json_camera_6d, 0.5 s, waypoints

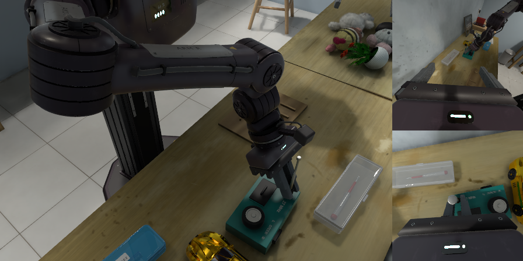R 190 119 663, 40 84 36, -70 53 -48, 13. L 383 -282 737, -28 91 -32, -96 -23 18, 110. Base. Camera 619, -5 -70 -72
{"right": {"position": [0.190, 0.119, 0.663], "rotation": [0.599, 0.061, -0.799, -0.695, 0.535, -0.480], "gripper": 0.013}, "left": {"position": [0.383, -0.282, 0.737], "rotation": [-0.092, -0.358, -0.929, -0.957, -0.227, 0.182], "gripper": 0.110}, "base": [0.000, 0.000, 0.000]}

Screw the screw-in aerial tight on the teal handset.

{"right": {"position": [0.190, 0.121, 0.663], "rotation": [0.243, 0.230, -0.942, -0.951, 0.250, -0.184], "gripper": 0.009}, "left": {"position": [0.383, -0.282, 0.737], "rotation": [-0.093, -0.358, -0.929, -0.957, -0.226, 0.183], "gripper": 0.110}, "base": [0.000, 0.000, 0.000]}
